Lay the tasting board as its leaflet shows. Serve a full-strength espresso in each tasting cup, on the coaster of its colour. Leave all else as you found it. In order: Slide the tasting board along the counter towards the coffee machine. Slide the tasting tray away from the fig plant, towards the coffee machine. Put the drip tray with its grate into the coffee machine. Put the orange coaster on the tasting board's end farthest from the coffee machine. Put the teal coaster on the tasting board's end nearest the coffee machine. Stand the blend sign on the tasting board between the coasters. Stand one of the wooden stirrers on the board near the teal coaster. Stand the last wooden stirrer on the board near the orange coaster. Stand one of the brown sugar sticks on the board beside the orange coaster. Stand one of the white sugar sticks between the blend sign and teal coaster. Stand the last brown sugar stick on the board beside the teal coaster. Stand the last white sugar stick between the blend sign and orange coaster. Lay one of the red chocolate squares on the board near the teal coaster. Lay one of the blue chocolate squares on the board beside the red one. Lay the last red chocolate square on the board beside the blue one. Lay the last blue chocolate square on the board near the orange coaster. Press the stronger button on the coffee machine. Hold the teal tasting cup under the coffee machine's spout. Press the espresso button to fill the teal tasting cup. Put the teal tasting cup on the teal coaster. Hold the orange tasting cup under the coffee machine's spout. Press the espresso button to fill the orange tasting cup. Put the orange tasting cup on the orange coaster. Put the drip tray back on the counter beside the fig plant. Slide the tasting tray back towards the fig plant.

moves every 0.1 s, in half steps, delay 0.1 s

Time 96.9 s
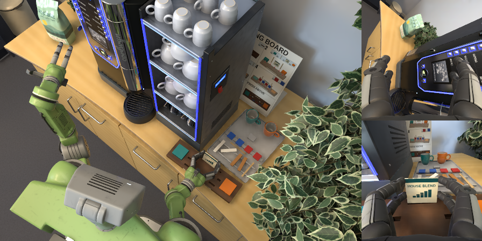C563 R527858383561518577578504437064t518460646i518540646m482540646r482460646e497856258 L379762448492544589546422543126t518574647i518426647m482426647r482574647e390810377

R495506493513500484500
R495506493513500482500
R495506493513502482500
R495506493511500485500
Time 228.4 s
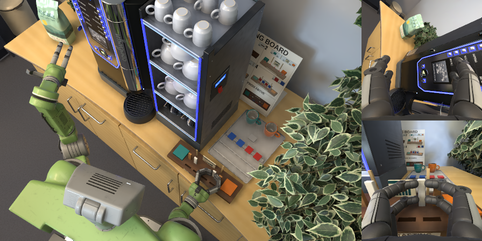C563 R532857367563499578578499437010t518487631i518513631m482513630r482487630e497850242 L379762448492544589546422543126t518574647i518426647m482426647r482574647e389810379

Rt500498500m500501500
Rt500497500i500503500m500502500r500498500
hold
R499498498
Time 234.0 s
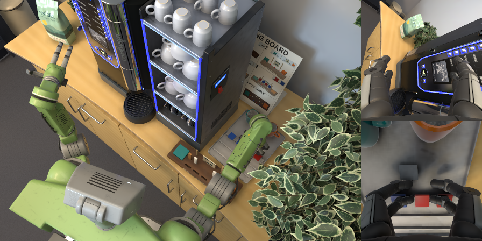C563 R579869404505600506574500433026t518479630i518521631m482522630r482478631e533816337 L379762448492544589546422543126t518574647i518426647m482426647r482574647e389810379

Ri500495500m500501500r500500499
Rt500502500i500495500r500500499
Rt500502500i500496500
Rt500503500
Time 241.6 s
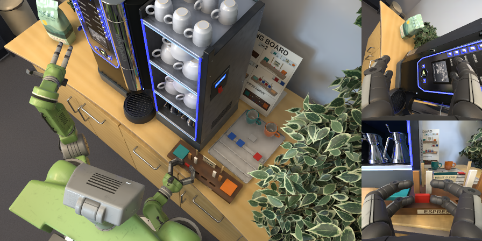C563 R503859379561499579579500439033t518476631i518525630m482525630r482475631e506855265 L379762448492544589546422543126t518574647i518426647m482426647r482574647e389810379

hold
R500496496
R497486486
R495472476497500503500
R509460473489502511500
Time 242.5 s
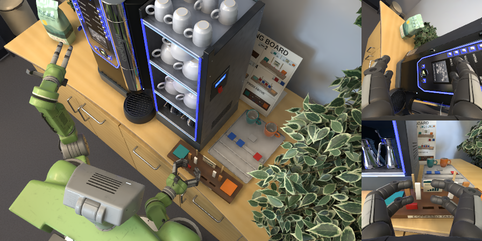C563 R510845372561521577578501438033t518476631i518525630m482525630r482475631e508850258 L379762448492544589546422543126t518574647i518426647m482426647r482574647e389810379

R554440484472504523500
R552454497472504523500
R549470511473502525500
R548488527473502525500
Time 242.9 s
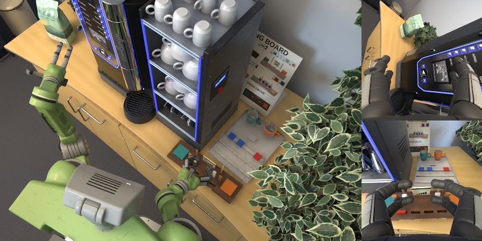C563 R521836371556547569577502436033t518476631i518525630m482525630r482475631e498847264 L379762448492544589546422543126t518574647i518426647m482426647r482574647e389810379

R552502540472502523500
R553514555472502523500
R551524562472502523500
R552530566472502523500
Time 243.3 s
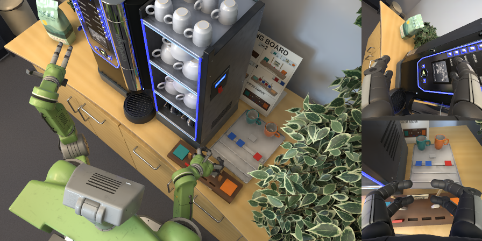C563 R532839382547569556575502434033t518476631i518525630m482525630r482475631e495844287 L379762448492544589546422543126t518574647i518426647m482426647r482574647e389810379

R552532566472502523500
R551532566473502525500
R551532566473502525500
R553532568472502523500
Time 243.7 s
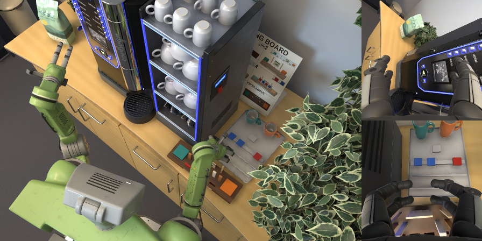C563 R543847397533586539574502433033t518476631i518525630m482525630r482475631e503835310 L379762448492544589546422543126t518574647i518426647m482426647r482574647e389810379

R552532566472502523500
R551532566474504522500
R551532566474504522500
R544530560475502520500
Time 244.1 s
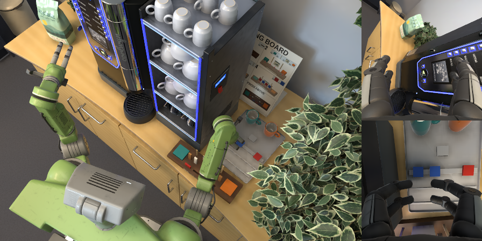C563 R555855413515597516572500431033t518476631i518525630m482525630r482475631e515821332 L379762448492544589546422543126t518574647i518426647m482426647r482574647e389810379

R541526553481502518500
R531522542486500514500
R524516529489500511500
R512510515
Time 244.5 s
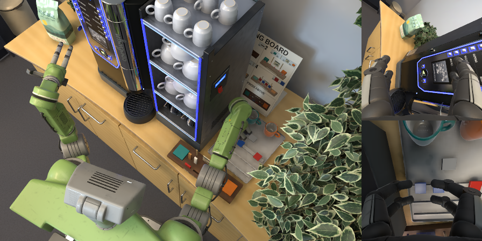C563 R561859420505600505572500430033t518476631i518525630m482525630r482475631e525807347 L379762448492544589546422543126t518574647i518426647m482426647r482574647e389810379

hold
hold
R497500499499500498500
R499500498
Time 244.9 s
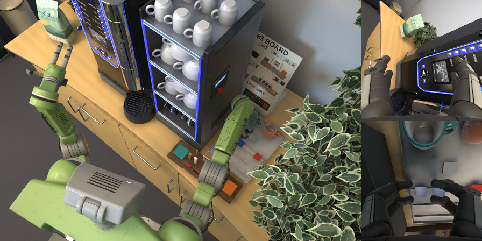C563 R561859421505600505572500430033t518476631i518525630m482525630r482475631e525806348 L379762448492544589546422543126t518574647i518426647m482426647r482574647e389810379

R499500498500500500500
R501504497
R501516497
R499528496500502500500
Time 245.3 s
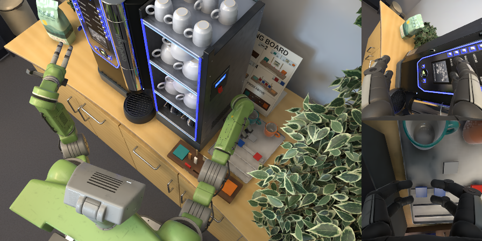C563 R561861421505600505572500430033t518476631i518525630m482525630r482475631e525807348 L379762448492544589546422543126t518574647i518426647m482426647r482574647e389810379

R497536497
R499532498502502499500
R499528498
R500520496
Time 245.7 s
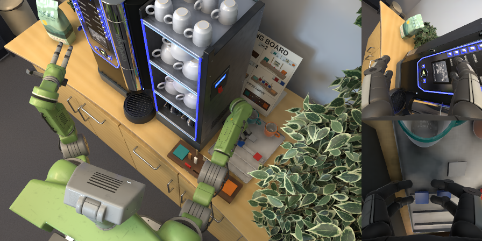C563 R561868421505600505571500429033t518476631i518525630m482525630r482475631e525810348 L379762448492544589546422543126t518574647i518426647m482426647r482574647e389810379

R500508496
hold
Rm500500501
R501500497
hold
Rt500505500i500495500m500496500r500505500
Rt500510500i500490500m500490500r500511500
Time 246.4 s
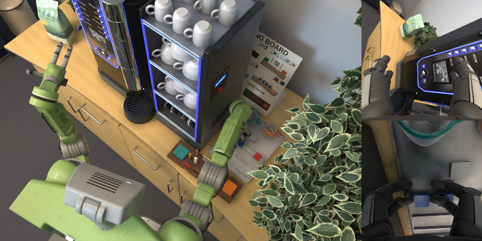C563 R561869421505600505571500429031t518477631i518524630m482523630r482476631e525811348 L379762448492544589546422543126t518574647i518426647m482426647r482574647e389810379

Rt500503498i500495498m500495498r500505498
Ri500498498m500496498r500504497
hold
hold
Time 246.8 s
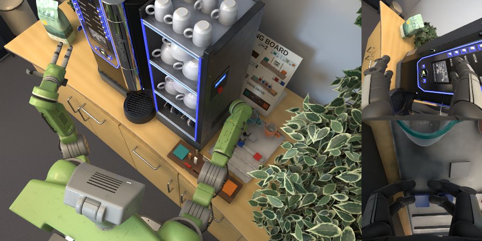C563 R561869421505600505571500429022t518480629i518518629m482521630r482479630e525811348 L379762448492544589546422543126t518574647i518426647m482426647r482574647e389810379

Rr500503499
hold
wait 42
R499492496
R498478494502500499500
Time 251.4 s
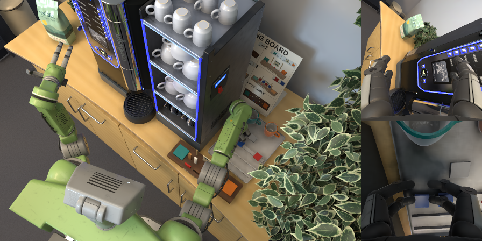C563 R561869421505600505571500429022t518480629i518518629m482521630r482479630e525811348 L379762448492544589546422543126t518574647i518426647m482426647r482574647e389810379

R493468486505500496500r500504499
R480466469512500491500t500501500i500499499m500496498r500504498
R467464451517500487500t500502500i500498499m500495498r500505498
R457460437522500483500i500497499m500494497r500506497
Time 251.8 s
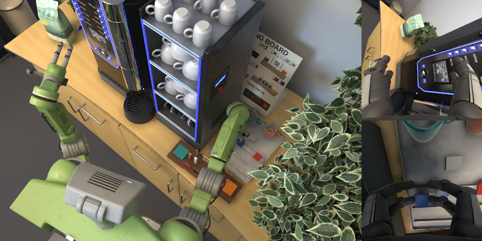C563 R557862416511598513571502429021t518481629i518517628m482521630r482479630e519818339 L379762448492544589546422543126t518574647i518426647m482426647r482574647e389810379

R452456428525500482500t500502499i500497499m500493497r500507497
R448456425526498479500i500497499m500492497r500508497
R448456425526498479500t500502499i500497499m500491496r500509496
R448456425526500479500r500510496
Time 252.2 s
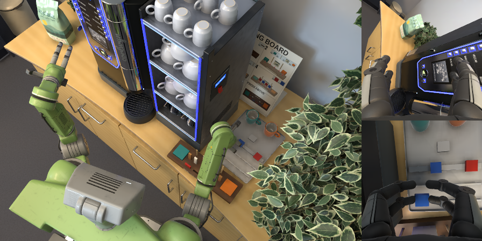C563 R546852401525591534572505431015t518483628i518514627m482521630r482479630e507832317 L379762448492544589546422543126t518574647i518426647m482426647r482574647e389810379

R448454425526500479500t500502499i500497499m500490495r500510495
R448454423528500479500i500497499m500489495r500511495
R448458425528500479500t500502499i500497498m500488494r500512494
R449460427528500479500m500487494r500513494
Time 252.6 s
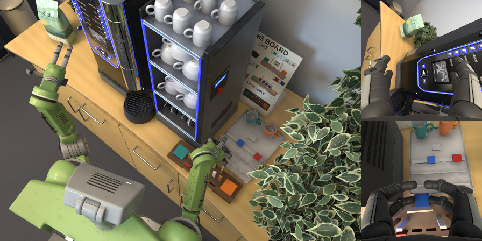C563 R535841386539576552573509433010t518485627i518511626m482521630r482479630e497841294 L379762448492544589546422543126t518574647i518426647m482426647r482574647e389810379

R451468433526500479500t500502500i500498499m500486494
R450484442528500479500m500486493r500514493
R451506454528500479500t500502499i500498499m500485492r500515492
R455530470528500479500i500498499m500484492r500516492
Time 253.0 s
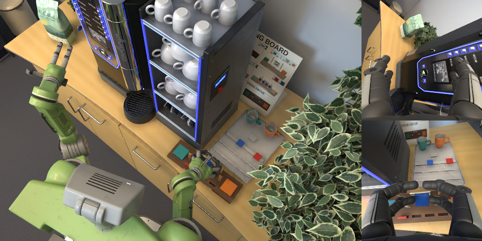C563 R524837374549557566575511435006t518487626i518509625m482521630r482479630e495846270 L379762448492544589546422543126t518574647i518426647m482426647r482574647e389810379

R458550486528500479500i500497499m500483491r500517491
R461564498526500479500t500501500i500497499
R465564503522498483500t500502499m500482490r500518490
R474556504515498490500i500498499m500481489r500519490
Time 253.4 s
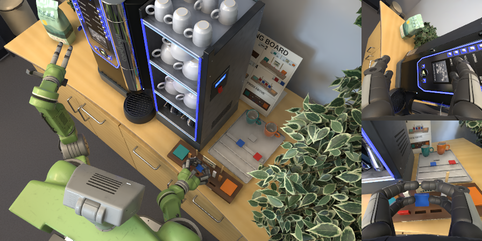C563 R516850373556535575577512437000t518489625i518506623m482521630r482479630e503849256 L379762448492544589546422543126t518574647i518426647m482426647r482574647e389810379

R484540502511498494500m500481490
Rt500499500i500501500m500482490r500518490
R499504496t500499501i500501501m500483491r500517491
Rt500499501i500502501
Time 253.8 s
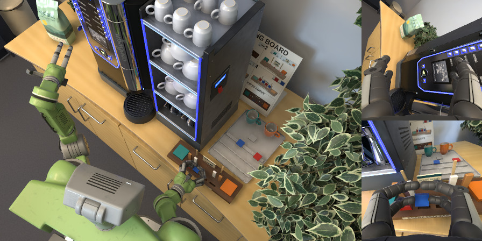C563 R514854374556531577577513438001t518489625i518506623m482521630r482479630e505850255 L379762448492544589546422543126t518574647i518426647m482426647r482574647e389810379

Rm500484492r500516492
hold
R502502499498498501500t500499500
R504508500497496503500
R504510500497498503500
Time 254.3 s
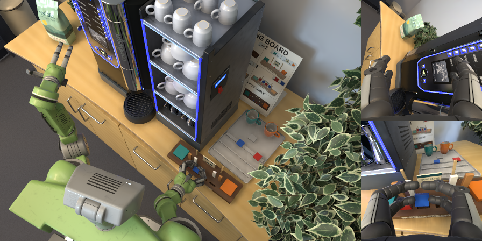C563 R515855374555533577578513439003t518488626i518507624m482521630r482479630e504850254 L379762448492544589546422543126t518574647i518426647m482426647r482574647e389810379

R502508499
R499508498m500484491
R501510497t500501500m500483491
R504508499i500499500r500517491
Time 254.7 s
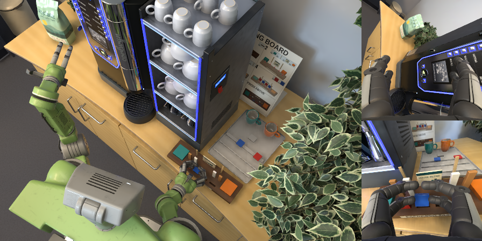C563 R515857374555533577578513439003t518488626i518507624m482521630r482479630e504850254 L379762448492544589546422543126t518574647i518426647m482426647r482574647e389810379

R506504498
R502504495504500494500
R497504493510502481500
R493504492516502475500i500501500m500484491
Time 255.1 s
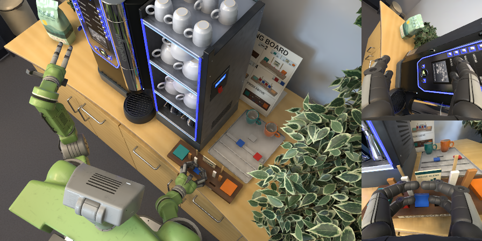C563 R515858374557528577578510439001t518489626i518506624m482520630r482479630e505850253 L379762448492544589546422543126t518574647i518426647m482426647r482574647e389810379

R491504493519502471500t500499500r500516491
R490506491517502472500m500485492r500516492
R490510491515500473500
R492508495513500478500
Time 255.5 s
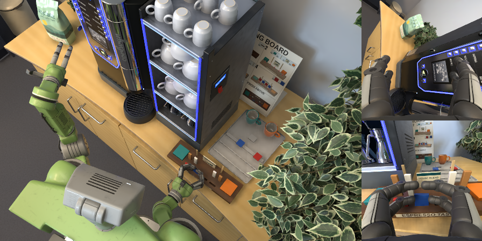C563 R513858372561506579579502439003t518488626i518507624m482520630r482479630e509852254 L379762448492544589546422543126t518574647i518426647m482426647r482574647e389810379

R494510496510500488500
R497508497506500493500m500484491r500517491
hold
Rt500501500
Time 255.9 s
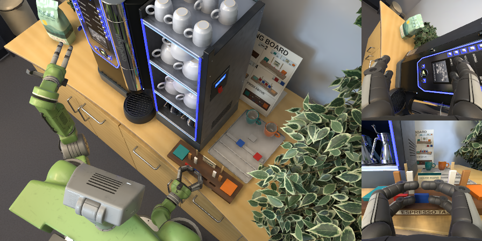C563 R512860372561498579579500439003t518488626i518507624m482520630r482479630e509852255 L379762448492544589546422543126t518574647i518426647m482426647r482574647e389810379

hold
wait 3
Rt500497501i500504502m500488494r500512494
Rt500491504i500511505m500497498r500504498
Rt500488504i500516506m500503500r500498500
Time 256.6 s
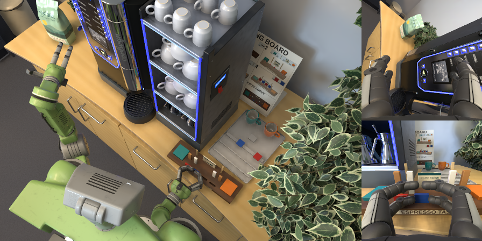C563 R512860372561498579579500439015t518483628i518514627m482521630r482479630e509852255 L379762448492544589546422543126t518574647i518426647m482426647r482574647e389810379

Rt500490504m500504501r500496501
Rt500495502i500508502m500505501
Rm500502501
Rr500499500
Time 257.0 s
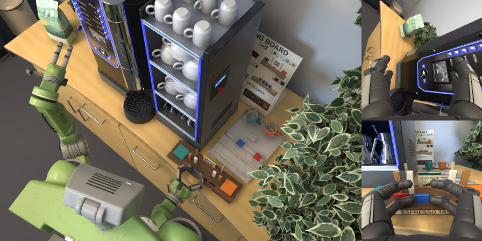C563 R512860372561498579579500439033t518476631i518524630m482525631r482476631e509852255 L379762448492544589546422543126t518574647i518426647m482426647r482574647e389810379

hold
hold
R499496496
R495486487498500501500
R493472475495500504500
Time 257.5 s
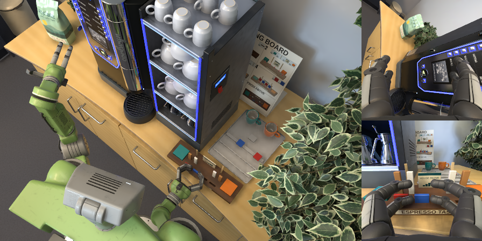C563 R511858370561500579579499439033t518476631i518524630m482524631r482475631e510852254 L379762448492544589546422543126t518574647i518426647m482426647r482574647e389810379

R502456471489502511500
R518444474483502517500
R531442480478504521500
R539444483474504522500e472488483
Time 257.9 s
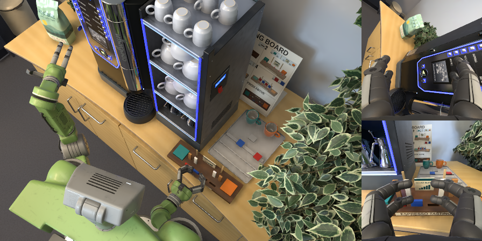C563 R515848366562515577578501438033t518476631i518524630m482524631r482475631e512848250 L379762448492544589546422543126t518574647i518426647m482426647r482574647e389810379

R547458493472502523500e448496492
R555474505472502523500
R564490517473504525500
R567502524473504525500
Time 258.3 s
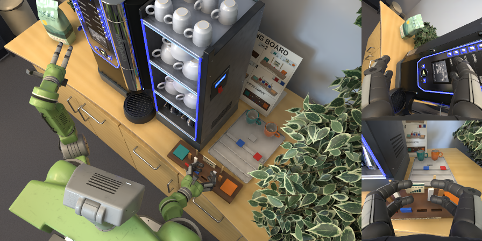C563 R526843367558541570576502436033t518476631i518524630m482524631r482475631e498848253 L379762448492544589546422543126t518574647i518426647m482426647r482574647e389810379

R571510529472502523500
R574514532472502523500
R577516533473502525500
R577516533473502525500
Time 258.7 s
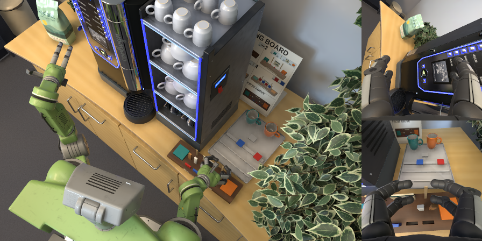C563 R544847375548567557575502434033t518476631i518524630m482524631r482475631e492848275 L379762448492544589546422543126t518574647i518426647m482426647r482574647e389810379

R577516533473502525500
R574516532473502525500
R574516532472504523500
R576516531472504523500
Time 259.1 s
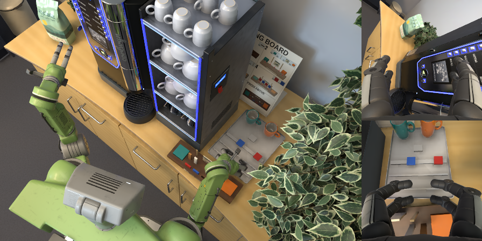C563 R558851381537583543574502432033t518476631i518524630m482524631r482475631e503842298 L379762448492544589546422543126t518574647i518426647m482426647r482574647e389810379

R577516533472502523500
R577516533474502522500
R575516534474504522500
R572518533474504522500
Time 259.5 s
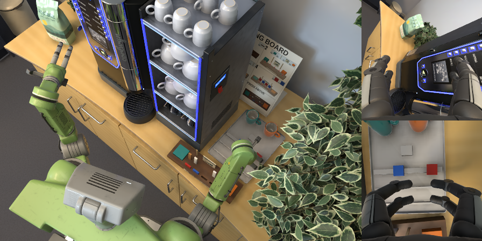C563 R574855388521595524572501430033t518476631i518524630m482524631r482475631e519829317 L379762448492544589546422543126t518574647i518426647m482426647r482574647e389810379

R568516528476502522500
R560514524479502519500
R546512521483502513500
R535510514488502509500
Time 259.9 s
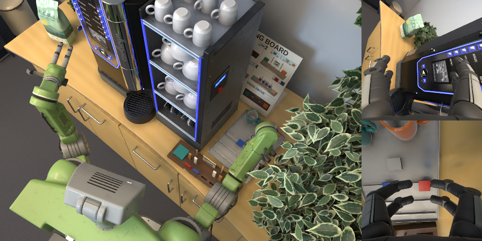C563 R586859394507599507571500429033t518476631i518524630m482524631r482475631e534815331 L380762448492544589546422543126t518574647i518426647m482426647r482574647e389810379

R517506506
R504502500
hold
hold
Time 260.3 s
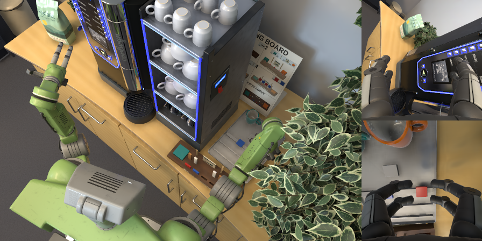C563 R589859395505600505570500429033t518476631i518524630m482524631r482475631e537812333 L379762448492544589546422543126t518574647i518426647m482426647r482574647e389810379

R499500498500500500500
hold
R500508500500498500500
R500522500
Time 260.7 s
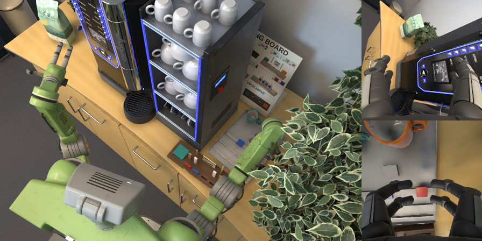C563 R589861395505600505571500429033t518476631i518524630m482524631r482475631e537812333 L379762448492544589546422543126t518574647i518426647m482426647r482574647e389810379

R497530499500496500500
R499532498
R499530498500498500500
R499522498
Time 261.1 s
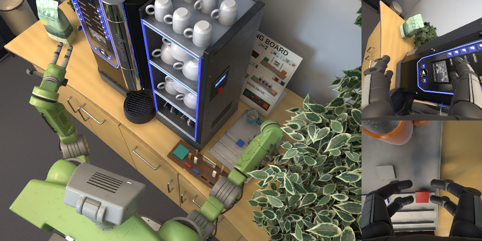C563 R589867395505600504572500431033t518476631i518524630m482524631r482475631e537815333 L379762448492544589546422543126t518574647i518426647m482426647r482574647e389810379

R499514498
R499506498
hold
hold
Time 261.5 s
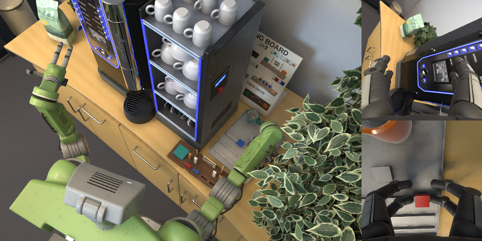C563 R589869395505600505572500431033t518476631i518524630m482524631r482475631e537816333 L379762448492544589546422543126t518574647i518426647m482426647r482574647e389810379

hold
Rt500506500i500495500m500494500r500506500
Ri500490500m500490500r500511500
Ri500495500m500495500r500505500
Rt500502499i500495500m500500499r500499499
Ri500497500
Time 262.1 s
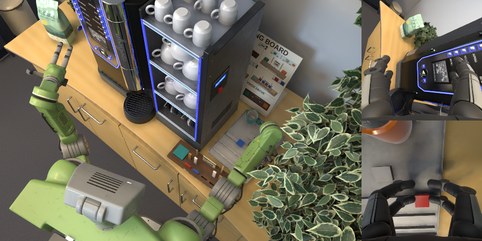C563 R589869395505600505572500431020t518481631i518517630m482521632r482479632e537816333 L379762448492544589546422543126t518574647i518426647m482426647r482574647e389810379

Rt500502500i500497500
Rt500503500
Rt500503500
Rt500500499i500497499m500496499r500504499
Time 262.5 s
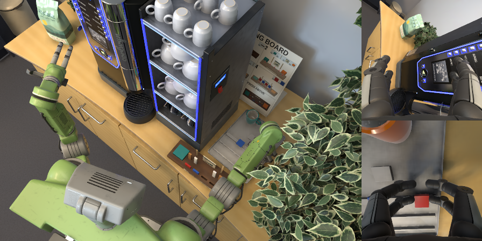C563 R589869395505600505572500431014t518484630i518515630m482522631r482477630e537816333 L379762448492544589546422543126t518574647i518426647m482426647r482574647e389810379

Rt500502498i500492496m500491496r500509497
Rt500500499i500496498m500494498r500506498
Rm500495498r500505498
hold
